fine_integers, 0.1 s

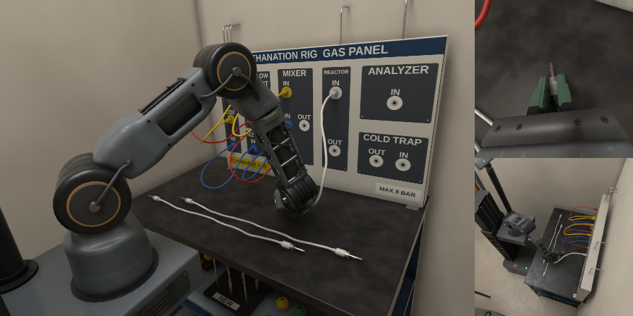R 551 -116 24, 61 46 -65, 60 -80 0, 15. Base. Camera -157 -483 485, 74 57 -35, 58 -81 -10
55056,-11555,2368,-25007,-8306,-11476,1472,0,0,0

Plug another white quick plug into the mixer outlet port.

55058,-11555,3361,-25016,-8291,-11470,34,20,0,1
